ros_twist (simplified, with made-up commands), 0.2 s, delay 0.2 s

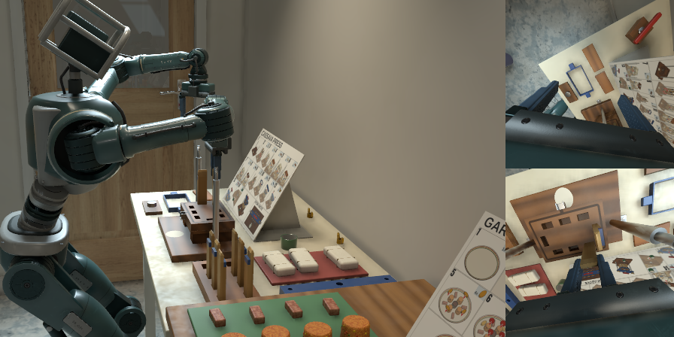R 426 36 190, 1 0 -100, 1 100 0, 27. L 440 383 305, 0 0 -100, 77 -63 0, 110. Base. Camera 39 -1617 658, 28 92 -26, 96 -28 3

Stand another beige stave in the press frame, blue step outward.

right_twist: {linear: {x: 0.000, y: 0.000, z: -0.002}, angular: {x: 0.00, y: 0.00, z: 0.00}}
right_gripper: {position: 0.019}
left_twist: {linear: {x: 0.000, y: 0.000, z: 0.000}, angular: {x: 0.00, y: 0.00, z: 0.00}}
left_gripper: {position: 0.110}
cmd_vel: {linear: {x: 0.000, y: 0.000}, angular: {z: 0.00}}
